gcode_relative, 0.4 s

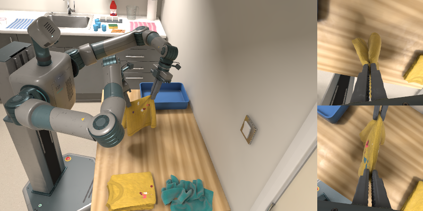R 457 19 1063, 23 21 -95, 67 -74 0, 7. L 569 118 1063, -23 -21 -95, 67 -75 0, 5. Base. Camera 704 -914 1798, -7 79 -61, 98 16 8

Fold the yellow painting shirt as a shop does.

T1 G91 G1 X4.2 Y-68.0 Z2.3 A0.0 B0.1 C9.6 S5.0
T2 G91 G1 X-15.9 Y-52.4 Z2.6 A0.3 B0.0 C9.6 S2.9
